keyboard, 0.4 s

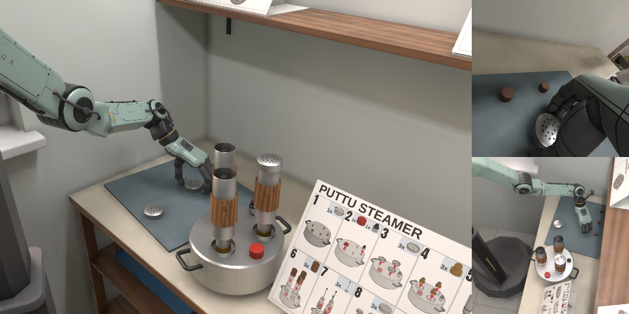R -111 723 1109, 0 100 0, 97 0 -25, 69, tips 20 12 148, 27 100 150, 5 100 150, -16 101 145. Base. Camera 752, 2 49 87, 100 -3 0

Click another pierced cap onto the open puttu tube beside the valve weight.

> a1 r1 x2 thumb 0 2 0 index 0 -2 0 middle 0 -2 0 ring 0 -2 0
